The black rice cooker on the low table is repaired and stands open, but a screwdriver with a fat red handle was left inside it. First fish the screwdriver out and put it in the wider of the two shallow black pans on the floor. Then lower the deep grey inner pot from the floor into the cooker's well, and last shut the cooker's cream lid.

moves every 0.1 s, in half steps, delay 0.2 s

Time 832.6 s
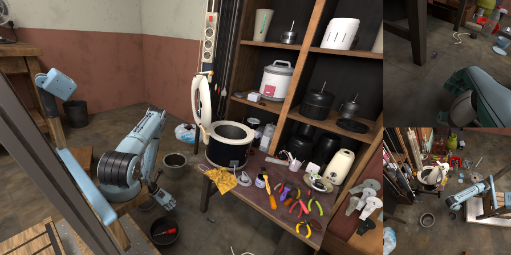C527 R480740462526590535584497446046t515516624i521577625m504577625r488578622l473580609e452609491

R472458627500454483500
R472460627498454482500
R471462628493454483500
R471464628490456482500
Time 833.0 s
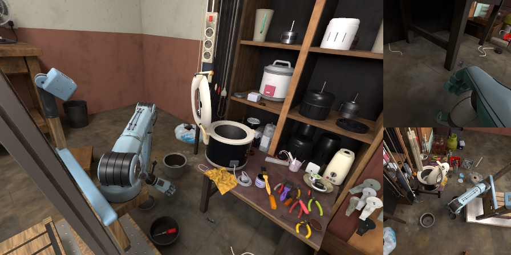C527 R476735481524588541594490467046t515516624i521577625m504577625r488578622l473580609e441603491

R471466628488456482500
R471468628485458481500
R470468627482460481500
R470466624479462480500
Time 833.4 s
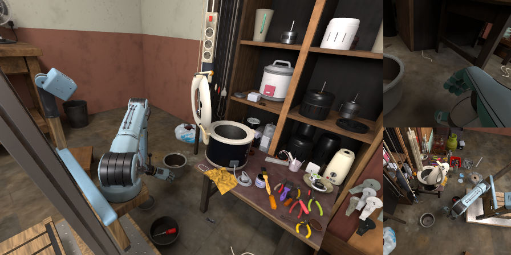C527 R471729502522588542598479492046t515516624i521577625m504577625r488578622l473580609e432597490

R469466622478464478500
R470466619476464475500
R471466618473468475500
R472466613473470475500
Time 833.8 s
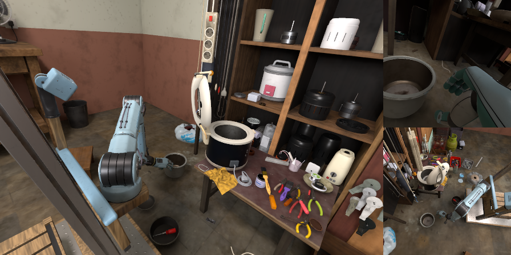C527 R466724525525590535592467519046t515516624i521577625m504577625r488578622l473580609e424593488

R476468603476474475500
R478476589477478477500
R482492570482484481500
R486506551487488485500
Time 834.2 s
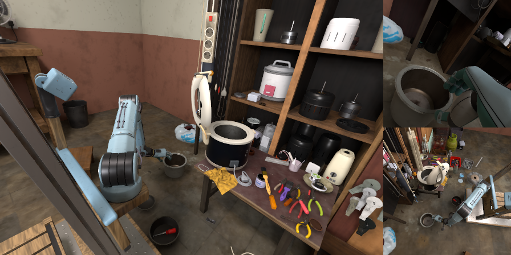C527 R462719541532591527584460537046t515516624i521577625m504577625r488578622l473580609e421593488

R492510527
R496506512
hold
R500498500500500500500
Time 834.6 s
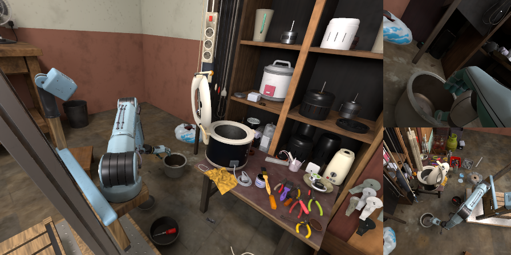C527 R460720549538590522578456545046t515516624i521577625m504577625r488578622l473580609e418597488

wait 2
R499522498e492524503
R498546497
R497570495
R498576497499500498500
